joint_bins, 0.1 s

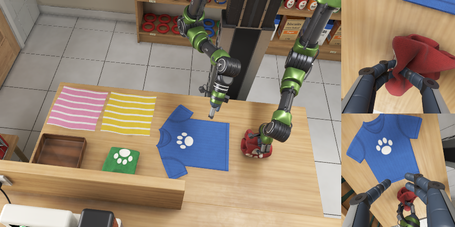R joints -26 -25 132 -28 -78 -135, 336 -151 232, -1 0 -100, -94 34 0, 29, tips 0 -24 146, 12 22 147, -12 22 147. L joints -18 2 80 14 -111 28, 408 94 59, 13 2 -99, -98 -13 -14, 1, tips 0 9 143, 12 -10 146, -12 -8 145. Torso joints 788. Base. Camera 1114 -333 1356, -56 0 -83, -6 100 4

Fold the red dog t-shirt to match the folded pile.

128 128 128 128 128 128 58 128 128 128 128 128 128 128 128 128 130 134 116 129 128 125 0 128 128 128 128 128 128 128 128 128 128 128 128 128
